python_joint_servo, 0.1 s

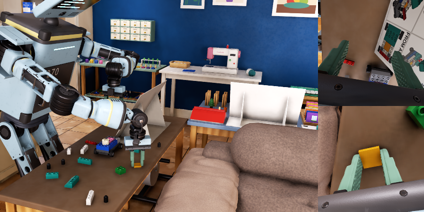R joints 81 14 -82 53 67 -75 -81, 580 -137 14, 1 0 -100, -86 -51 -1, 31. L joints 89 42 -88 131 71 -91 -2, 330 147 158, 0 0 -100, 100 1 0, 70. Torso joints 465. Base. Camera 1056 -1364 655, -29 92 -28, 95 31 4
right.servo_j([1.415, 0.250, -1.427, 0.931, 1.172, -1.301, -1.405])
right.gripper.move(0.031)
left.servo_j([1.547, 0.740, -1.540, 2.283, 1.240, -1.580, -0.029])
left.gripper.move(0.070)
torso.move(0.465)
base.move(0.000, 0.000, 0.000)

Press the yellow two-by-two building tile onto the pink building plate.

right.servo_j([1.419, 0.264, -1.424, 0.965, 1.170, -1.314, -1.379])
right.gripper.move(0.000)
